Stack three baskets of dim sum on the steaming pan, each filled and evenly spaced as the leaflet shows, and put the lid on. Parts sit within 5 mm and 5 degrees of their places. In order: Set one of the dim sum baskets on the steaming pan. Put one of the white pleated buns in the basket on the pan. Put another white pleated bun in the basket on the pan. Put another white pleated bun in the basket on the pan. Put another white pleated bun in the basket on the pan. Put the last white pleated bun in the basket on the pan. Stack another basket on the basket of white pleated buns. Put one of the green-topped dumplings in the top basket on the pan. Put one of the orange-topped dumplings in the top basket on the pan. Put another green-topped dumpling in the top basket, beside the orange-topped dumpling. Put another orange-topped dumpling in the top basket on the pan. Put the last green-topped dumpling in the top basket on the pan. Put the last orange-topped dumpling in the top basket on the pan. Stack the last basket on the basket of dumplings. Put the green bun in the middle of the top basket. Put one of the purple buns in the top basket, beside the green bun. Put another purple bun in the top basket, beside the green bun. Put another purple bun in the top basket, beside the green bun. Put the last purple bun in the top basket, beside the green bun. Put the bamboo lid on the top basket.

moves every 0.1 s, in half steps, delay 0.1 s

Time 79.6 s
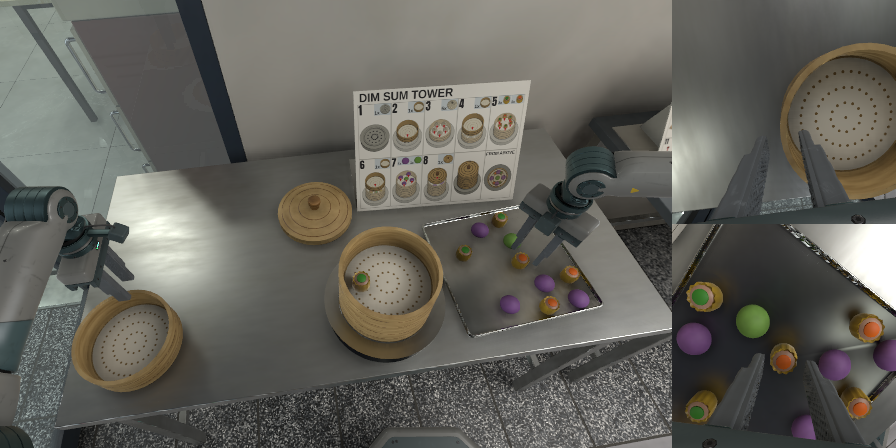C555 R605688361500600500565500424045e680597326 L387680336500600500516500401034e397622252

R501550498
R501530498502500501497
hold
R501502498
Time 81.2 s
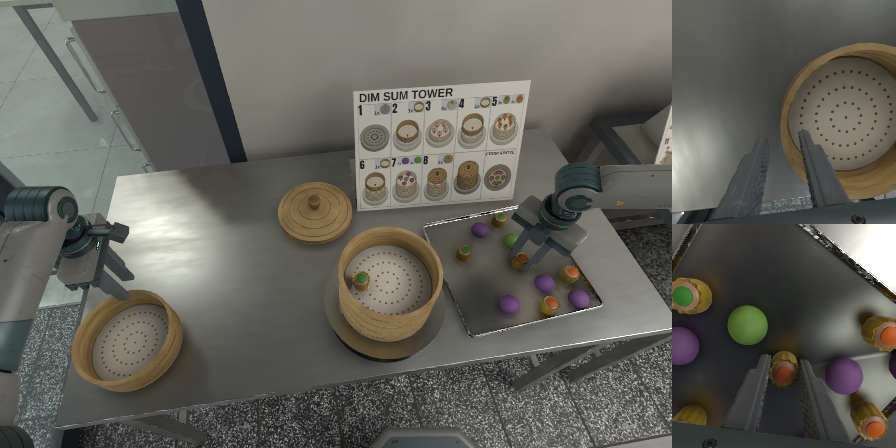C555 R605697361500600500565500424030e679601328 L387680336500600500516500401034e397622252

R503498499500500500508
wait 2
R501468498
R499434497
R493394495502496501500
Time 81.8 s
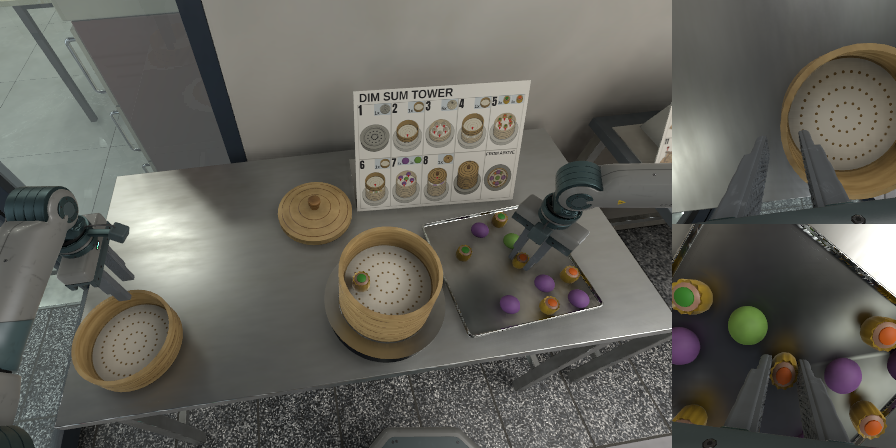C555 R605695361500600500565500424029e679601328 L388680336500600500516500401034e397622252

R483374489500492500500e493434484
R464366482500488500500e477422489
R445370472498484499500
R420386462498482499500
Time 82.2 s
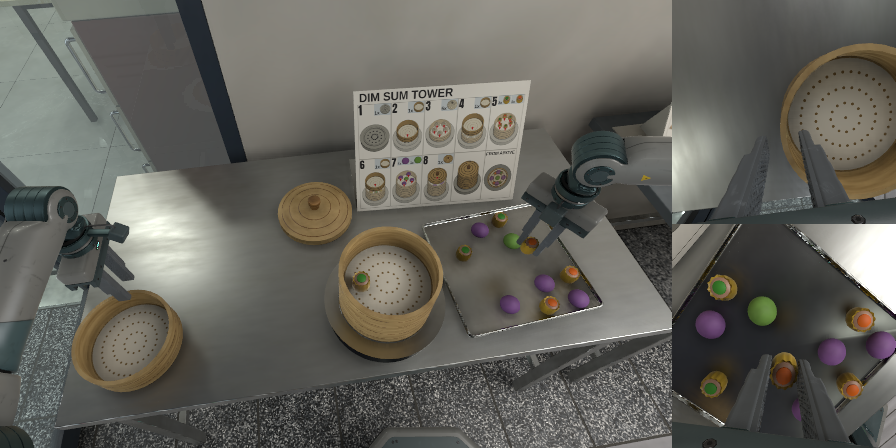C555 R603678360500600501568501426029e679591325 L388680336500600500516500401034e397622252

R404400454500482500500
R391416448500482500500
R384424445500480500500e406446521
R379432441499480502500e396448519
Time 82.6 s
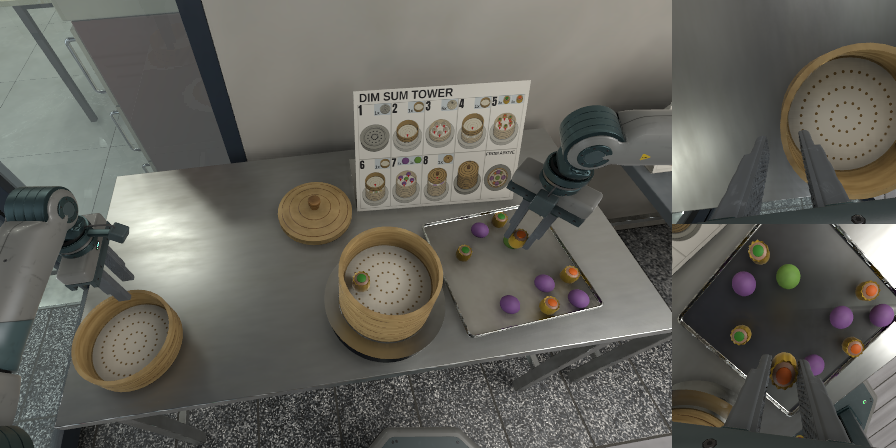C555 R586659352500600501576500434029e668580327 L387680336500600500516500401034e397622252

R377436441499480502500e393450516
R375442440499480502500e389458514
R373448441499478502500e383464512
R371458440499478502500e377470512
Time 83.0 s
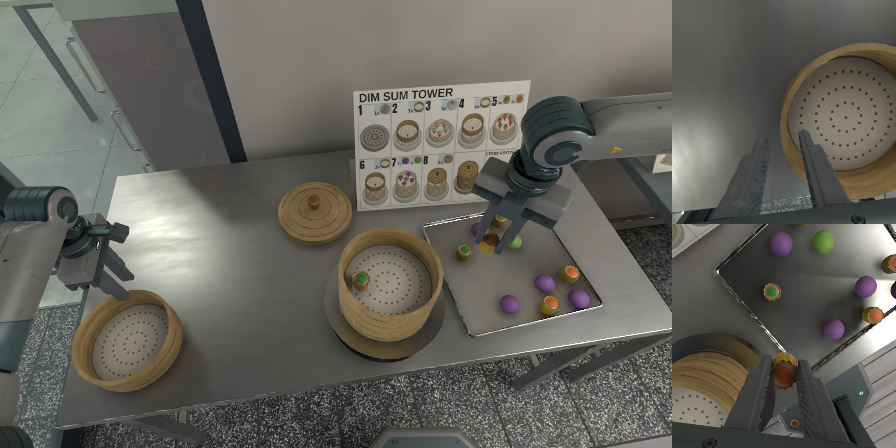C555 R566649343500600500583500444029e651571329 L387680336500600500516500401034e397622252

R370470438499480502500e372478509
R368482437499480502500e369484506
R366496436499482502500
R366508436500482500500
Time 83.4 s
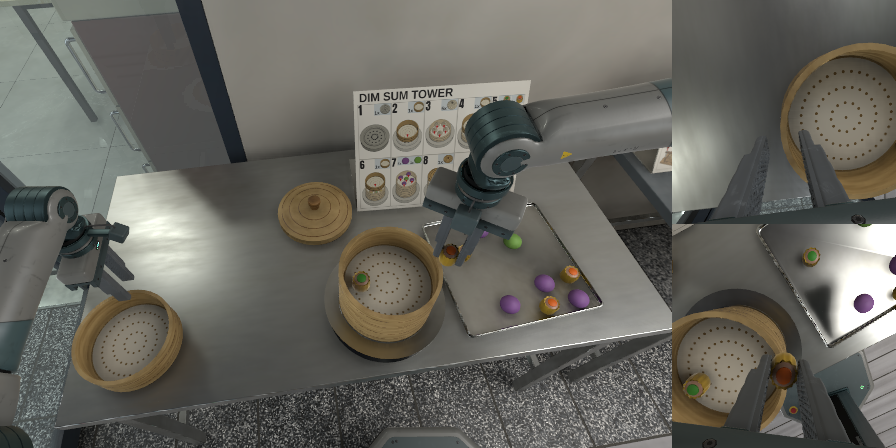C555 R544645333501600500589499454029e631566330 L387680336500600500516500401034e397622252

R370518438501482503500
R384520445501486503500
R406518454
R441512470
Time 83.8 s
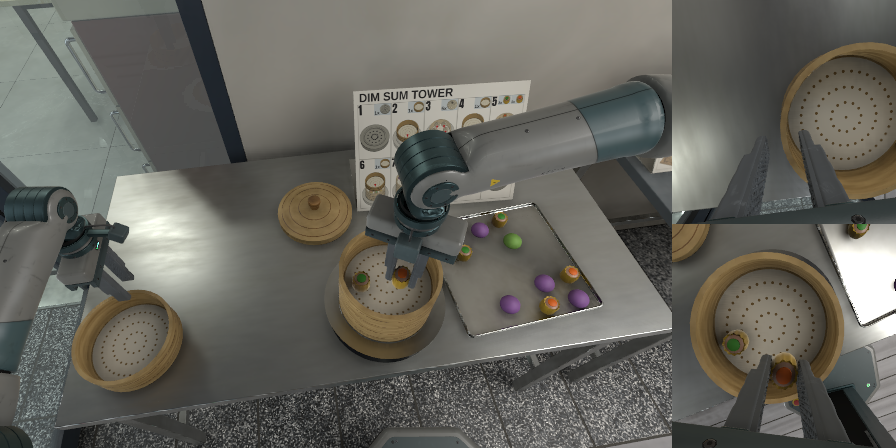C555 R523648324501600500592499462029e609567330 L387680336500600500516500401034e397622252

hold
hold
R499498497500498500500
hold
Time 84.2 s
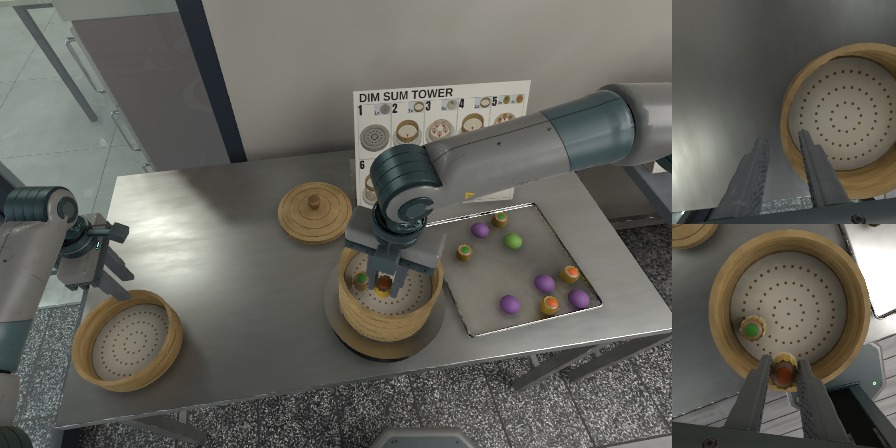C555 R518649321500600500593500463029e602568329 L388680336500600500516500401034e397622252

hold
R501498496500500500500
R503498497
R505502498
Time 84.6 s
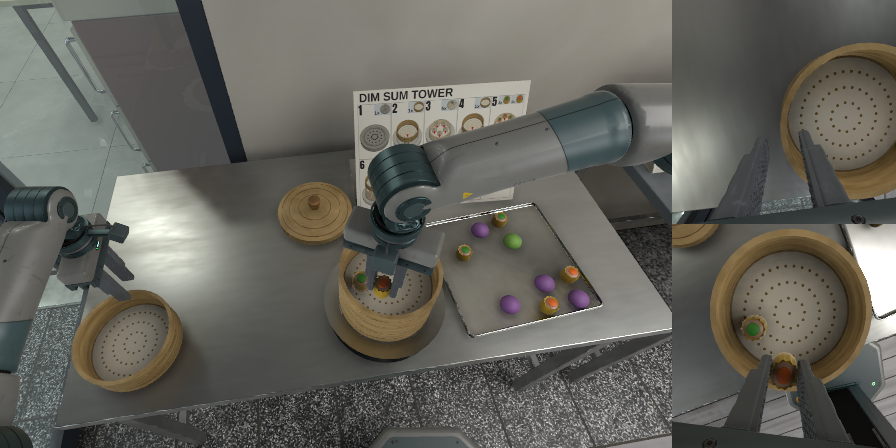C555 R517649321500600500593500463029e601569329 L387680336500600500516500401034e397622252

R503526499e494508504
R503554499
R501576498
R503582497
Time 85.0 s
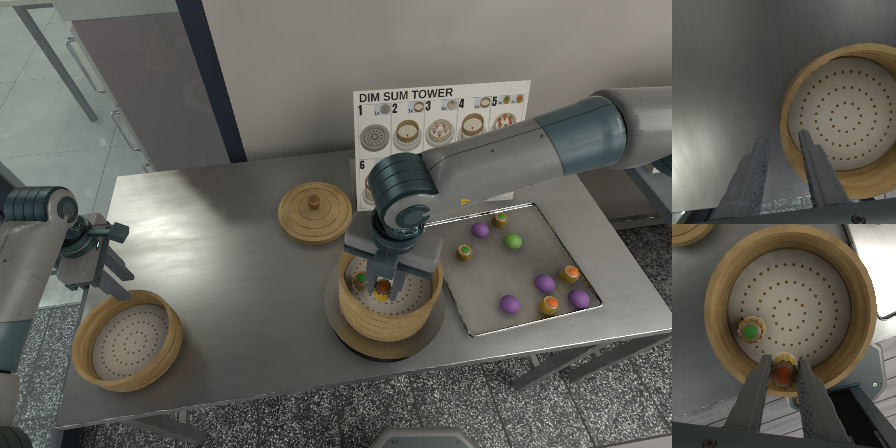C555 R517654321500600500593500463029e601569330 L388680336500600500516500401034e397621252

R501570496
R503550497502500501510
R503526499502500501504
R503512497500500500508
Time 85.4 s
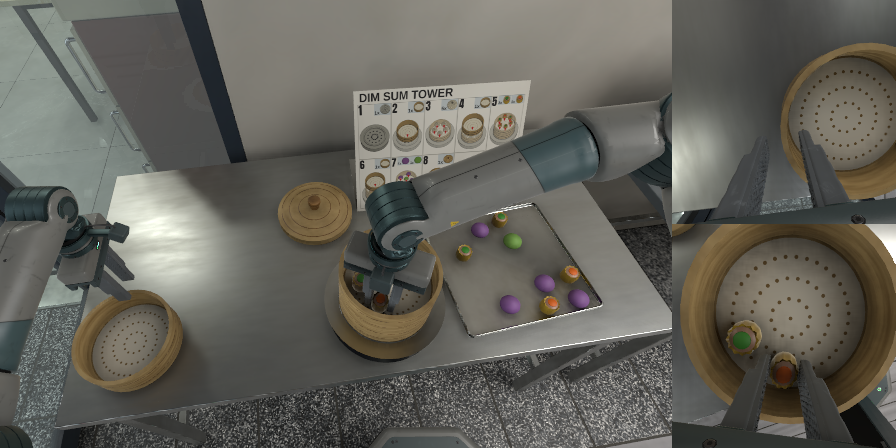C555 R517664321500600500593500463032e599575333 L387680336500600500516500401034e397621252

hold
hold
hold
hold
R501470498
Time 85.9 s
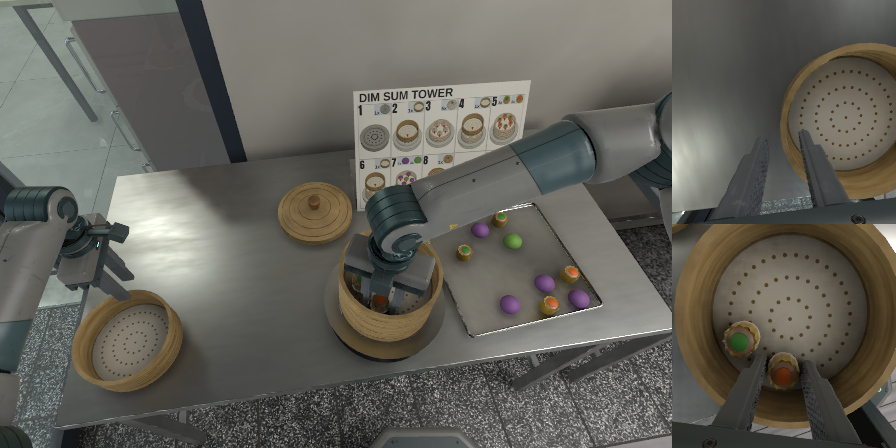C555 R518666321500600500593500463040e599576333 L387680336500600500516500401034e397621252

R503440499
R506404502e516456481
R517388507500498500504e526450478
R541392527500496500500
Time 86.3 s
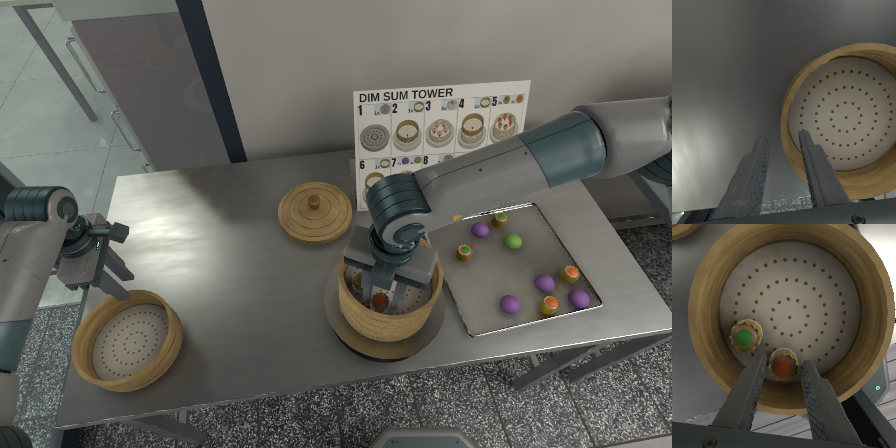C555 R518659321500600500593500463040e600573332 L387680336500600500516500401034e397621252

R568410544500492500500
R592440562500492500500
R605462572500490500500
R610486576500490500500e602516515
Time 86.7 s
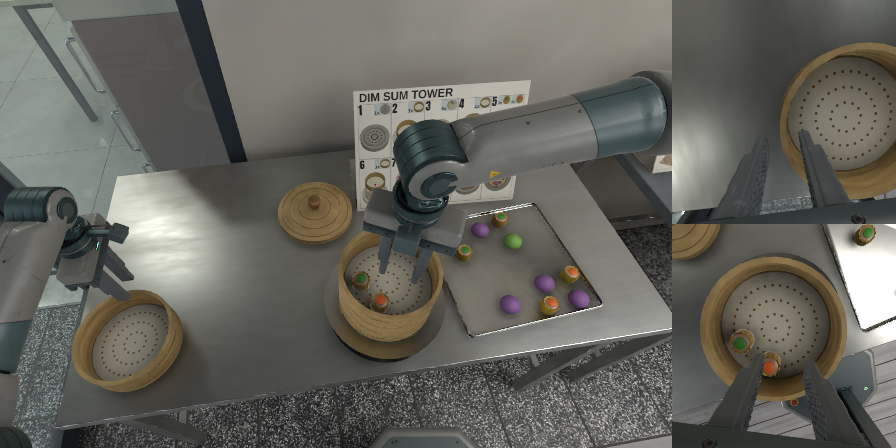C555 R526643328500600500594500466044e611567330 L387680336500600500516500401034e397622252

R611502578500490500500e602524515
R611518578501490498500e598532513
R609530578501490498500e594540513
R602546573501488498500
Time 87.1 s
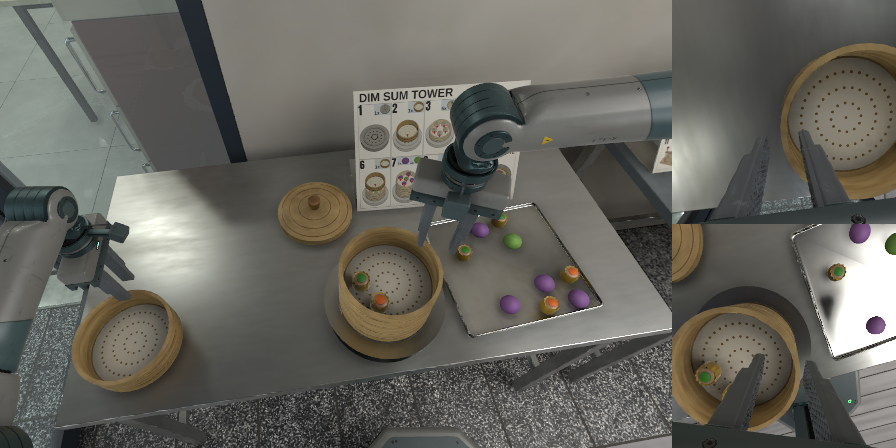C555 R544643341499600500596501472044e629570333 L387680336500600500516500401034e397622252

R597564571501488498500
R585582564500488500500
R572598557500490500500
R560610550500490500500e542572519
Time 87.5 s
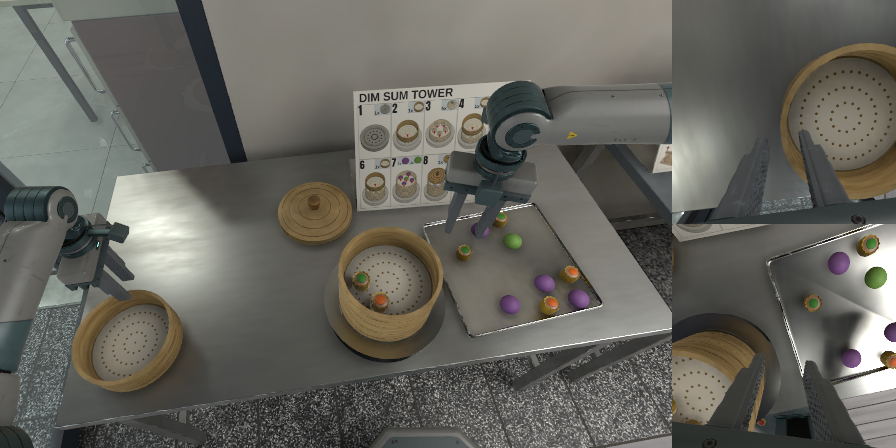C555 R559652353500600500598500478044e643579335 L388680336500600500516500401034e397622252

R550616543503490499500
R544620541503490499500
R539618537502492501500
R534606533502494501500
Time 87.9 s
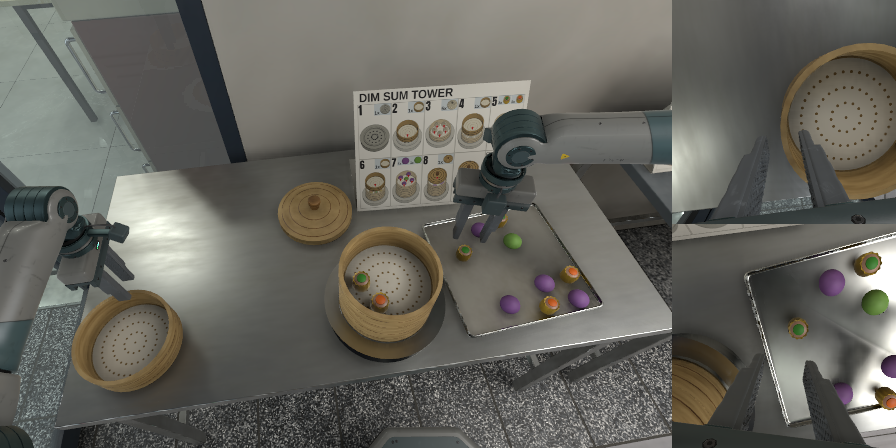C555 R567668360500600500599500483044e649591338 L387680336500600500516500401034e397622252

R528586526
R518554516
R510526506
hold
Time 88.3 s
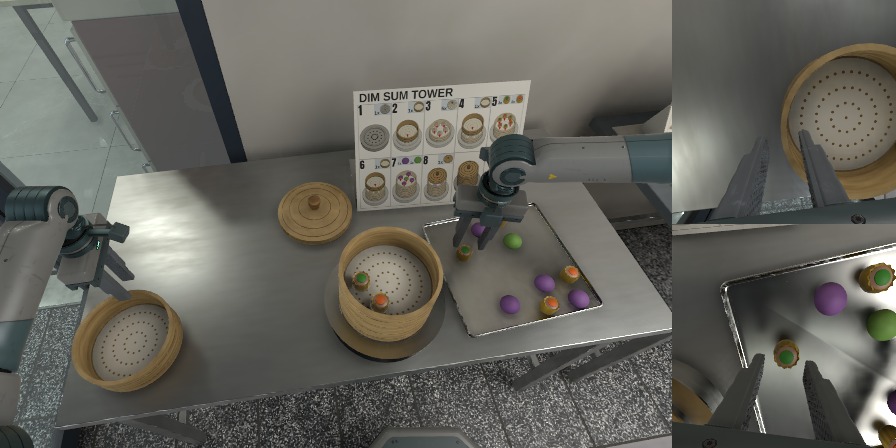C555 R572686366500600500599500487044e652601340 L388680336500600500516500401034e397622252

R503500499500500500500
hold
hold
R503526499e494512504
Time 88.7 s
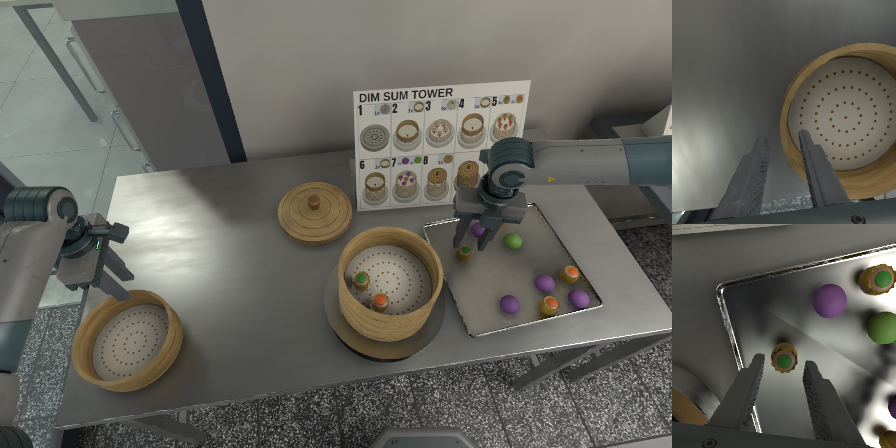C555 R573687366500600500599500487044e652602340 L387680336500600500516500401034e397622252

R503550497500500500497e491524507
R503560497
R501550496
R501530498
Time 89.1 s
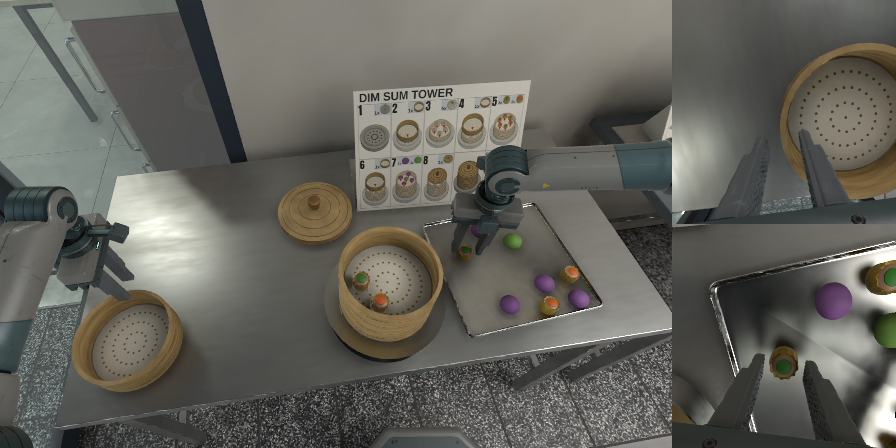C555 R573693366500600500599500487044e652604341 L387680336500600500516500401034e397622252

hold
hold
R503498499500500500497
hold
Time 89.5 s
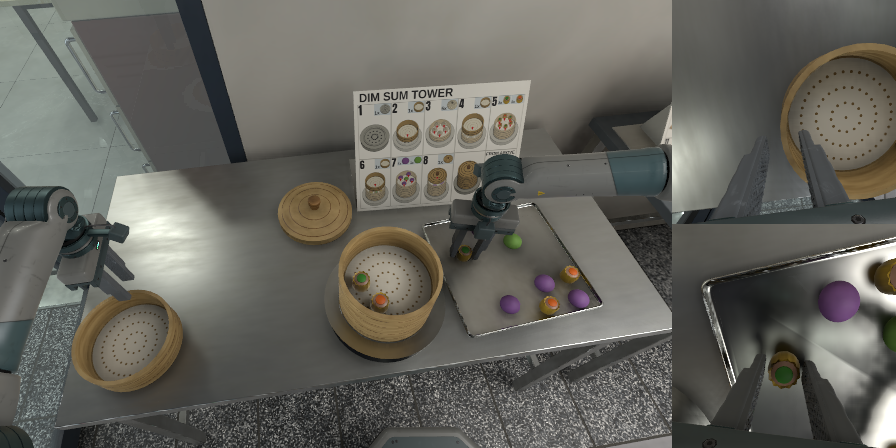C555 R573697366500600500599500487041e652607341 L387680336500600500516500401034e397622252

R503498499500500500497
hold
R501498498500500500497
hold
